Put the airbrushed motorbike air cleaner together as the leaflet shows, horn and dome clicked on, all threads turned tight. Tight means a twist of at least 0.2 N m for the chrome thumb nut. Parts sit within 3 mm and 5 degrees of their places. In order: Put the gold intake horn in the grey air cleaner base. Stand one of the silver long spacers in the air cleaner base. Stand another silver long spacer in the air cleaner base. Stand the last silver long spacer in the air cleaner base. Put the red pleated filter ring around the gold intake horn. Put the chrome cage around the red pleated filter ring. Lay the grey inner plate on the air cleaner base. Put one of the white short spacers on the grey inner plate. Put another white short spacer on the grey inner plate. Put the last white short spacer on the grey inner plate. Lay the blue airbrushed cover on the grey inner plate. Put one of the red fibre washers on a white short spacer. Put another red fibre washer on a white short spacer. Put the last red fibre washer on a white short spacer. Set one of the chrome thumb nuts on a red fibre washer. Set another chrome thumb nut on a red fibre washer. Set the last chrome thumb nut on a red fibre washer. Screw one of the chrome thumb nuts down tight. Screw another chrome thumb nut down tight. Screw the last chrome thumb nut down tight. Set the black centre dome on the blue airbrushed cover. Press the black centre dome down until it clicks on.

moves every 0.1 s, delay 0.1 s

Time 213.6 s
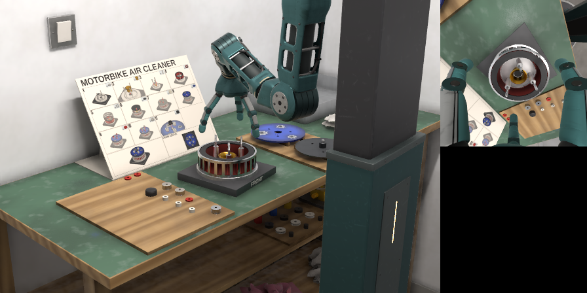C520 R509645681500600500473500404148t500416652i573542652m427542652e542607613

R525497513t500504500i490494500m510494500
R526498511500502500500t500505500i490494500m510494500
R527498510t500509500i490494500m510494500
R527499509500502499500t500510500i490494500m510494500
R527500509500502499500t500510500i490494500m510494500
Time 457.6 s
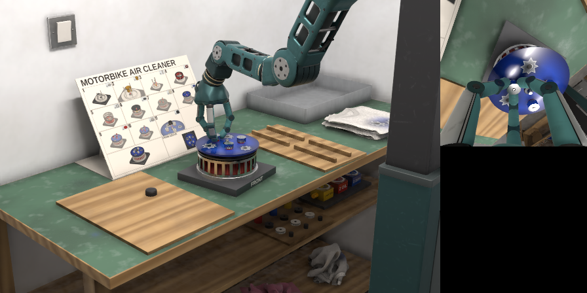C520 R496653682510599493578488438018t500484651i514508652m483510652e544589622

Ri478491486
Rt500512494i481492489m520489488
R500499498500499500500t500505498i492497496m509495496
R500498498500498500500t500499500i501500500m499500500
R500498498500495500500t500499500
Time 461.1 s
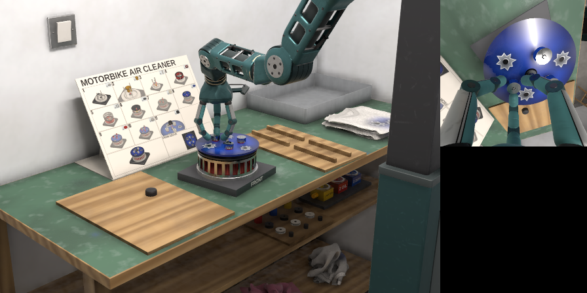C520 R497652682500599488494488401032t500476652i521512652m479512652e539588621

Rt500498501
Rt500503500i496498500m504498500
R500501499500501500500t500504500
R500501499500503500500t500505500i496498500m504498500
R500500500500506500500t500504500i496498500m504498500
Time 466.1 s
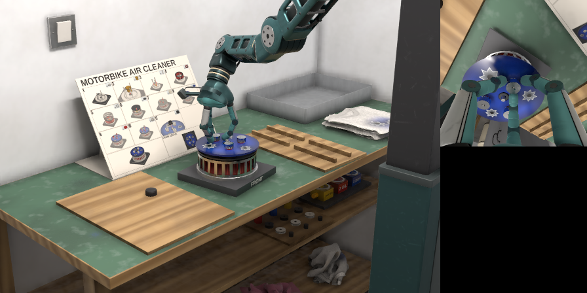C520 R497653681500600500551499586030t500477652i521512652m480512652e538575641

R500501499500498500500t500499500
hold
Rt500502500i498499500m501499500
Rt500505500i496498500m504498500
hold
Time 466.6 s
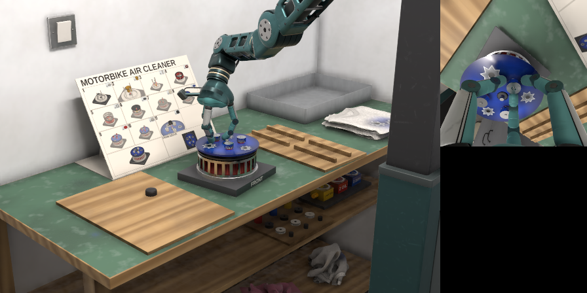C520 R496653681500600500547500588030t500477652i521512652m480512652e536571644

Rt500505500i496498500m504498500
Rt500505500i496498500m504498500
Rt500499500i496498500m504498500
Rt500503498i496498498m504498498
Rt500513494i484491491m516491491
Rt500523488i474485482m526485482
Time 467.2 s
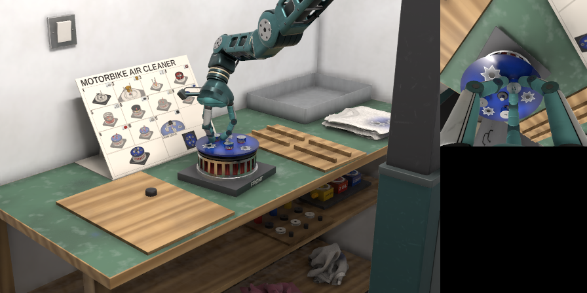C520 R496653681500600500547500588022t500481652i517510653m483510653e536571644

Rt500525486i470483478m529483478
R500500500500501500500m529483479
R500500500500507500500
R500500500500515500500m528484480
R500500500500528500500t500523487
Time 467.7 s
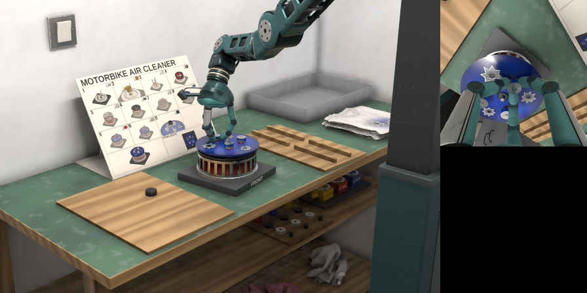C520 R496653681500600500550500586017t500484651i516509652m485508651e537572643

R501500500500540500500
R501500500500546500500
R501501500500547500500
R502500500500547500500
R502500499500548500500
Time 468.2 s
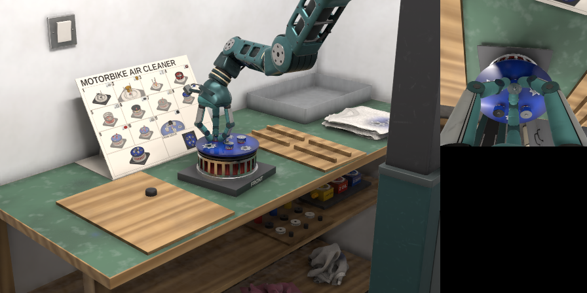C520 R496653681500600500592500539017t500484651i516509652m485509651e544585631

R502501498500548500500
R502501497500548500500
R502501497500548500500
R501501497500545500500
R501500497500531500500
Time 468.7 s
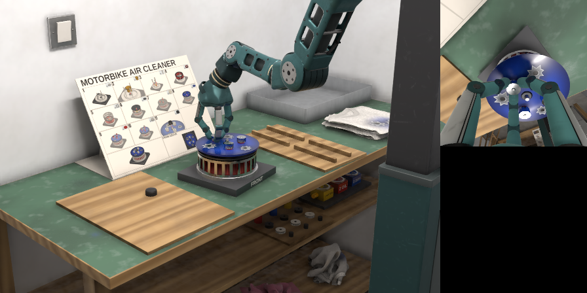C520 R496653682500600500591500459017t500484651i514508651m484509652e549592619

hold
R500500497500504499500t500522487i472484480m530483478
hold
hold
hold
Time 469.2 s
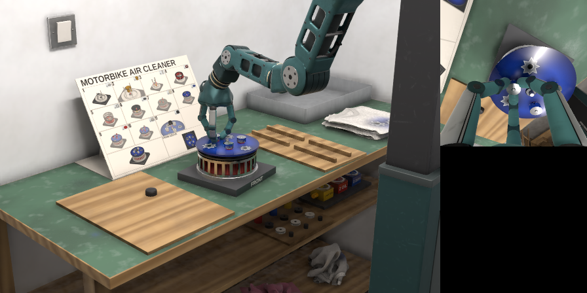C520 R496653682500600500576500435017t500484651i514508651m484509652e548593616

hold
hold
hold
R500500497500499500500t500515492i481490488m521488487
R501500497500497500500t500504499i495497498m505497498
R501500497500494499500t500499500i501500500m499500500
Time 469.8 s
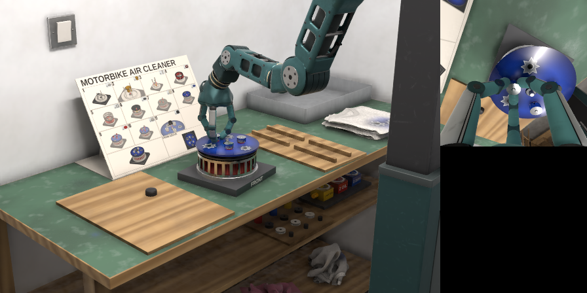C520 R496653682500600500576501435017t500484651i514508651m484509652e549593616

R500500497500489499500t500499500
R500501497499475499500t500499499i501501499m499501499
R501500498499461499500t500499499i501501499m498501500
R501500499499453500500t500498499i503502499m497502500
R500499500500452500500t500498499
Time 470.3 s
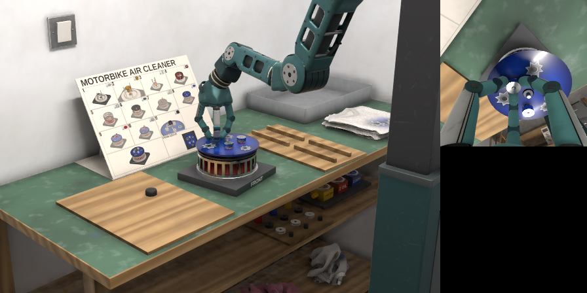C520 R497653681501600500593499464024t500480652i517510652m482510652e548592619

R500499501500452500500t500498499
R500499501500452500500t500499500
R500500501499452500500
R500501501499452500500t500499501i501500501m499501501
R500501500499452500500m498501501
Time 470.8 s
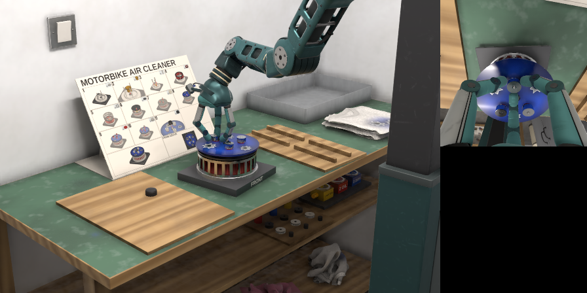C520 R497653681501600500589499546028t500477651i520511651m481511651e544584632

R499501500500455501500
R500501500500471501500
R500501500500489500500
Rm498501501
hold
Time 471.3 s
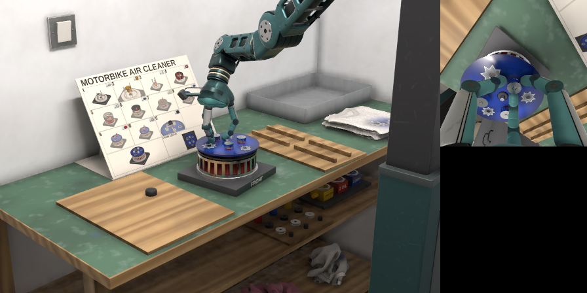C520 R497653681500600500547500588030t500476652i520512652m480512652e536572643

R500501500500500500500t500501501i499499501m501500501
Rt500504501i497498501m503498501
hold
Rt500506500i495497500m505497500
Rt500506500i495497500m505497500
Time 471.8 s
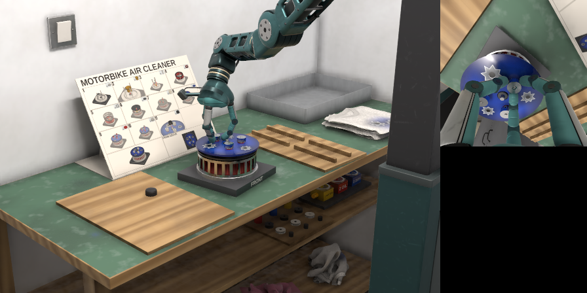C520 R497653681500600500547500588025t500480653i518511653m482511653e536571644

Rt500501500i499499500m505497500
Rt500503499i497498499m502499499
Rt500512494i486492492m514492492
Rt500521488i474485483m524486483
Rt500527484i468481476m531482477
R500501500500502500500m530483478
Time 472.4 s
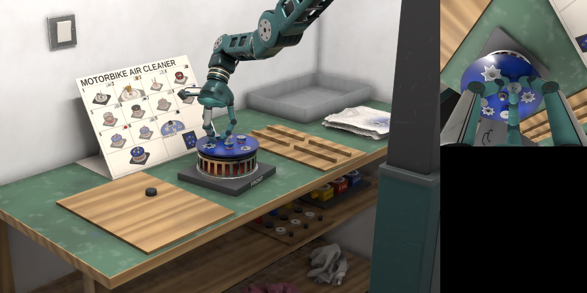C520 R497653681500600500547500588018t500483652i516509652m485508652e536571643

R500501500500508500500t500525486i469482478
R500501501500517500500
R500501501500530500500t500524486
R501501501500541499500
R501501500500547499500
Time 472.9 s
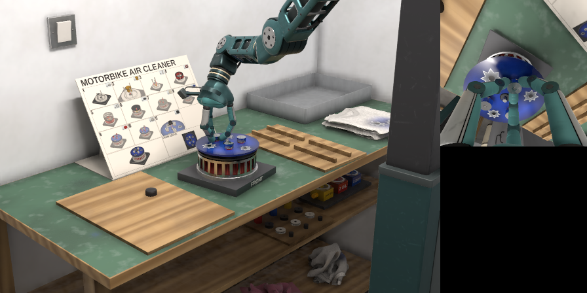C520 R496653681500600500565500576017t500484652i515509652m485509652e539577639

R502501499500548500500
R500501499500549501500
R500501501501549500500
R500501501501549500500
R501501501501548500500
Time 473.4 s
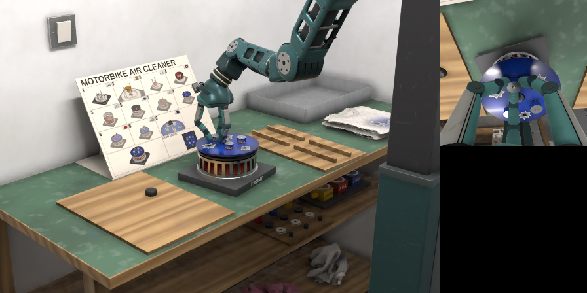C520 R496653681501600499600499506017t500483652i516509652m487507652e547588625

R502501501500548500500
R502501500500545501500
R501501499501530501500
hold
Rt500528485i473483480m528484479
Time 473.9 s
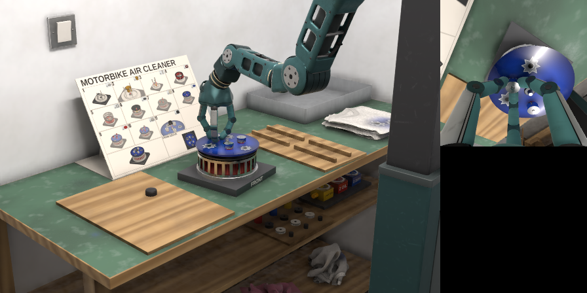C520 R497653681499600500579500438017t500481653i514508652m487508652e549593616

hold
Rt500521489i478487485m522487485
R499501502500501500500t500507497i492495496m508495496
R499500502500499499500t500499500i501500500m499500500
R499500502499498499500t500499500
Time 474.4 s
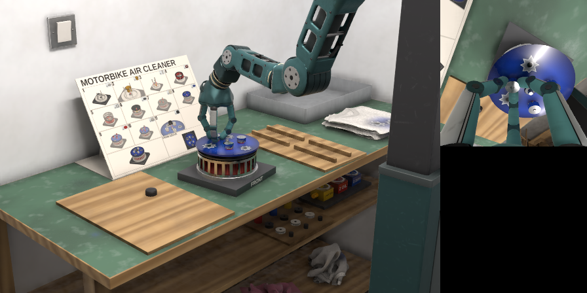C520 R497653681500600500578501437018t500480653i514508652m486508652e549593616

R499499502500497500500t500499500i501501500m499501500
R499495501500496500500t500498500i502501500m499501500
R499491500500493500500t500494499i505503499m495503499
R498485498500488500500t500495499i506504499m493504499
R495483494500484500500t500497499i505503500
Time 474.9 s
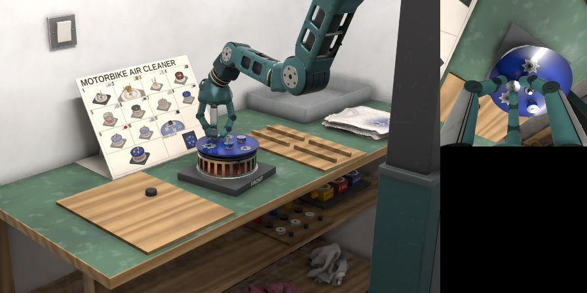C520 R496651681500600500582500443026t500477653i518510652m482510653e549592617

R486486484500482500500m497502500
R477492473499482500500
R470497465499481500500
R466499462500481500500m500500501
R466500461500481500500
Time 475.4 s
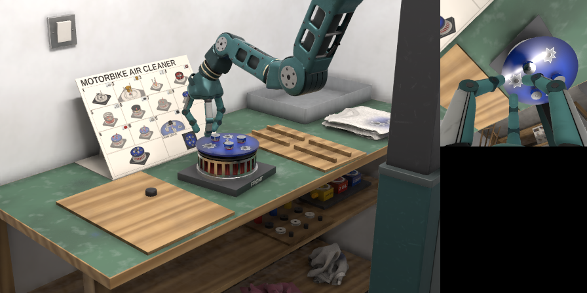C520 R488646671500600500596500471036t500474652i522513652m477513652e546592615

R466501462499482500500
R467500463499482500500
R468500464500482500500
R474500471500486501500
R482500480499491501500
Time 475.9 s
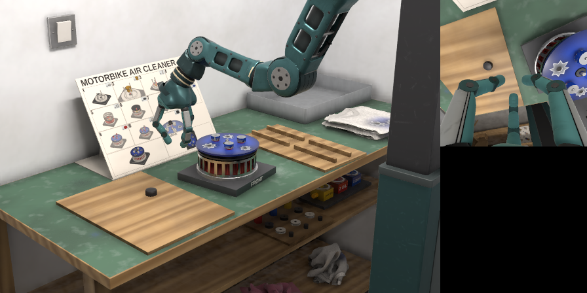C520 R471646652501600500600499504036t500474652i522513652m477513653e540591611

R492500490499495501500t500501501
hold
R501500501500500500500
hold
hold
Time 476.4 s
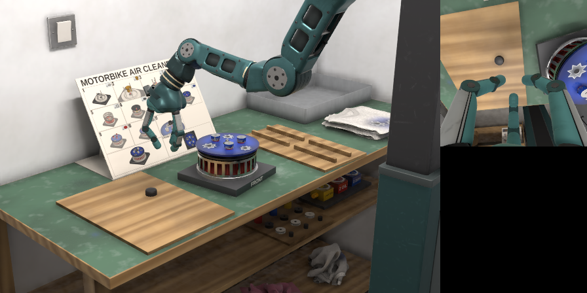C520 R466646646500600500599500513035t500474653i522513652m477513653e537591610

B501500501
B507500510
B517500525
R498501500 B523501535
B520501531
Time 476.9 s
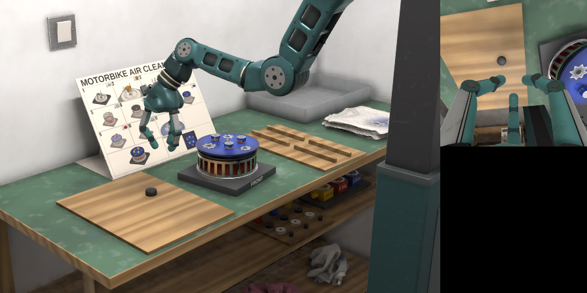C520 R463645645500600500599500515035t500475653i522513652m477513653e534591611

hold
R501499500
hold
hold
hold
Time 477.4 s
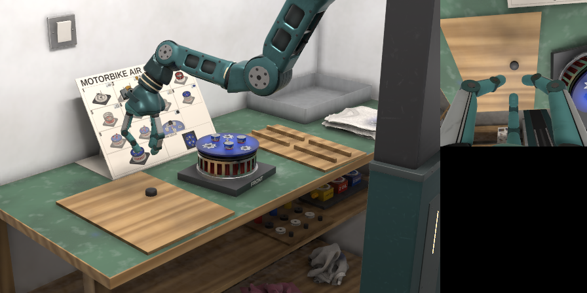C520 R454646642500600500598500521035t500475653i522513652m477513653e528591612

hold
hold
hold
hold
hold
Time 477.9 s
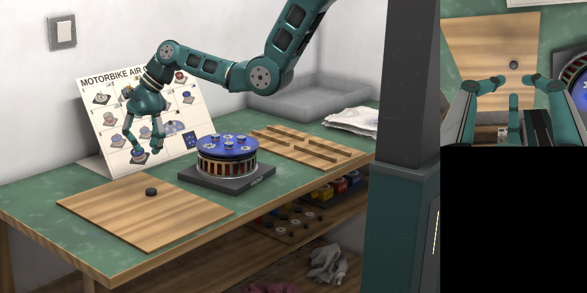C520 R454646642500600500598500520035t500475653i522513652m477513653e528591612

R501505500t500499500
R499514500t500495500i504502501m497502500
R499527500
R500536500i503502500
R502540500
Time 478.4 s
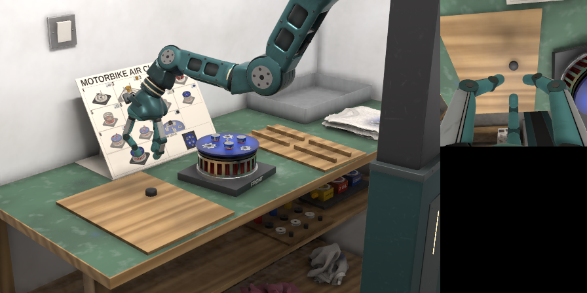C520 R454651642500600500598500520041t500471653i525514653m475514653e528591612

R502538499
R501529500
R500520500
R499509500
hold
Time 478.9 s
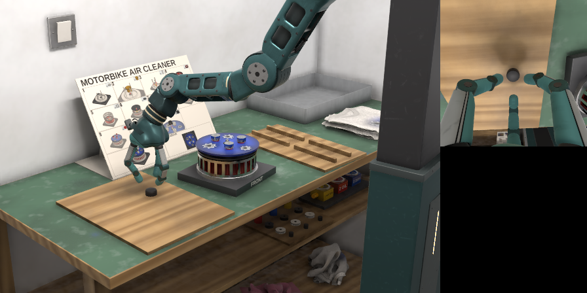C520 R455668642500600500598500520043t500470653i526515652m474515653e526589613

R500500500
R501500500
hold
hold
hold
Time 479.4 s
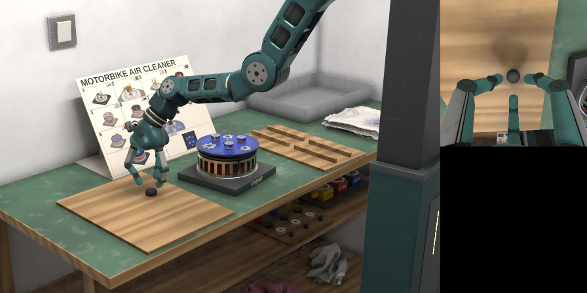C520 R455669642500600500598500520043t500470653i526515652m474515653e526589613

R499504500
R499509501
R499514501
R499517501
R499513501
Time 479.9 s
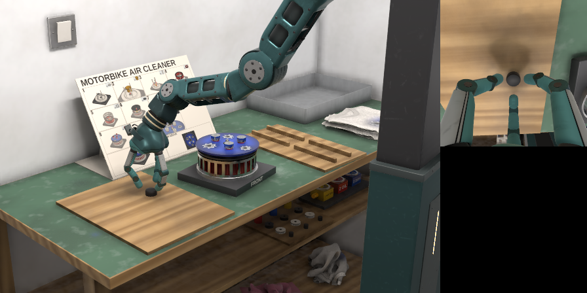C520 R455672642500600500598500520043t500470653i526515652m474515653e524588615

R500508500
R500503500
hold
hold
Rt500504499i498499500m503498499
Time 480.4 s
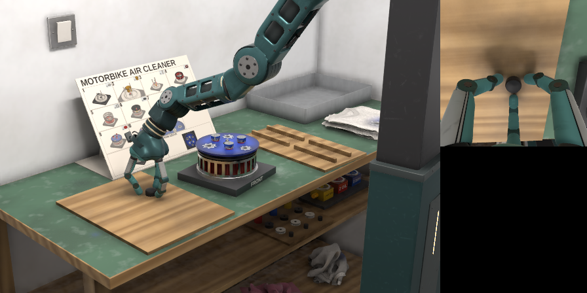C520 R454676642500600500598500520043t500470653i526515652m474515653e521586616

Rt500506499i496498500m505497499
Rt500506500m505497500
Rt500504500i496498500m504498500
Rt500504500i496498500m504498500
Rt500505500i496498500m504498500
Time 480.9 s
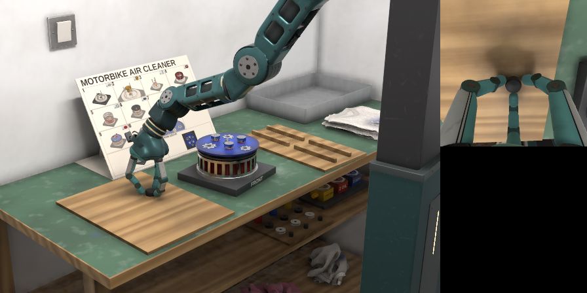C520 R454676642500600500598500520033t500476652i522513652m479512652e521586616

Rt500505500i496498500m504498500
Rt500501500i499499500m501500500
Rt500503498i495497497m505497497
Rt500506497i491495496m509495496
hold
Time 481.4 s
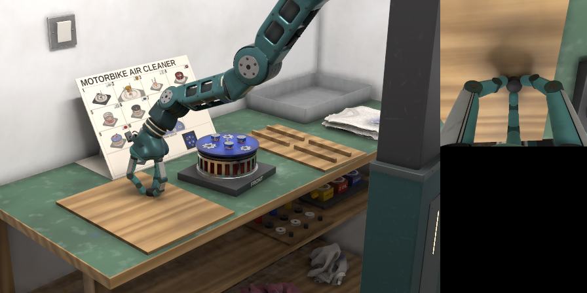C520 R454676642500600500598500520027t500479652i520511652m481511652e521586616

R500498500
R501494501
R505487503500499500500i493496497
R511480507500498500500
R520472512500497500500
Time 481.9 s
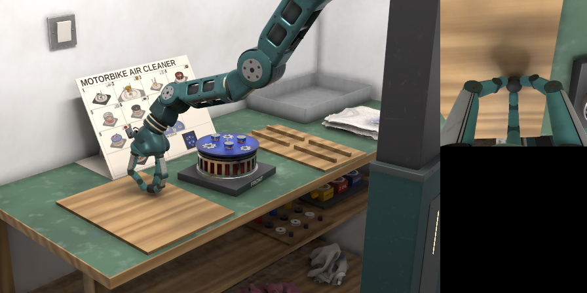C520 R456672643500600500598500521026t500479652i519511652m482510652e523588615

R526466516500497500500
R531463519500496500500
R535464520500495499500
R537466522500495499500
R538469523499495499500
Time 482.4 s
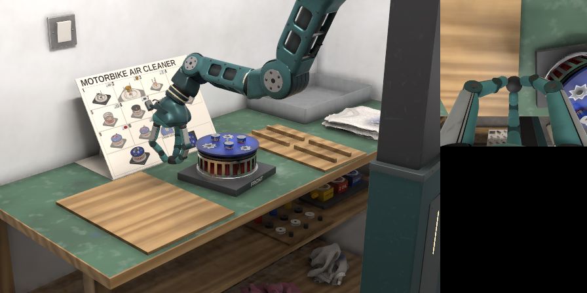C520 R471655652500600501596500528026t500479652i519511652m482510652e536593613

R540473525499495500500
R543479527500495500500
R545487528500495499500
R545493528500495499500
R541498526500496499500
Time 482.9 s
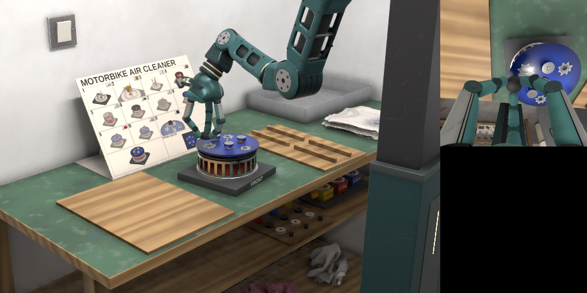C520 R492644665500600500593500536026t500479652i519511652m482510652e544595616

R535501522500497499500
R525502515500497499500
R517502510
R508501504
hold
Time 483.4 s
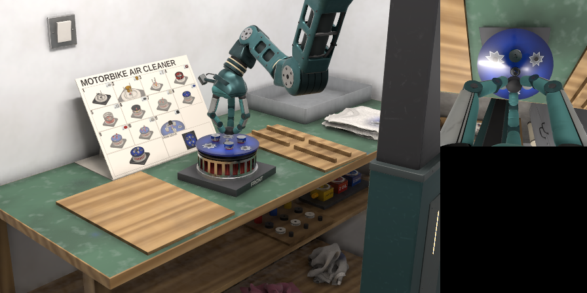C520 R507644673500600500591500541026t500479652i519511652m482510652e549594620

R500500500
hold
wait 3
R498502501
R497503502
R496505503
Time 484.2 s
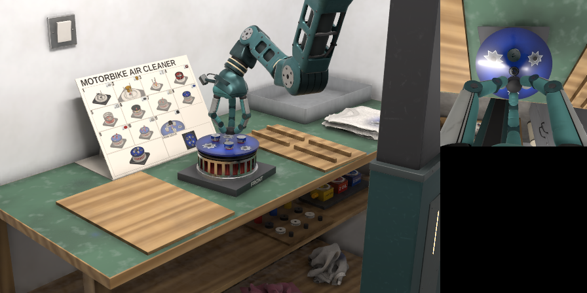C520 R507645674500600500591500541026t500479652i519511652m482510652e549594620

R495507504
R496509503
R497509502
R499510500
R500510500
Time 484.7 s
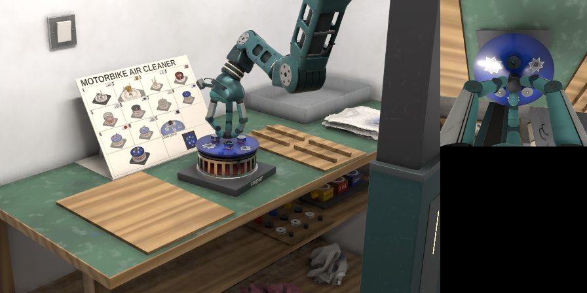C520 R505648675500600500591500541026t500479652i519511652m482510652e548593622

R500508500
R500506500
hold
hold
hold
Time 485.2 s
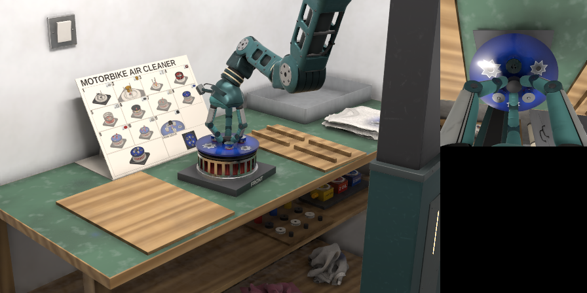C520 R504652675500600500591500541026t500479652i519511652m482510652e548593622

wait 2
R500500500t500503499i497497499m503497499
R500499500t500500501i499500500m501500500
R500498500t500499500i501500500m499500500
R500497500t500498500i501501500m499501500
R500495500t500498499i502501499m498501499
R500492500t500497500i502501500m498501500
R500491500t500496500i503502500m496502500
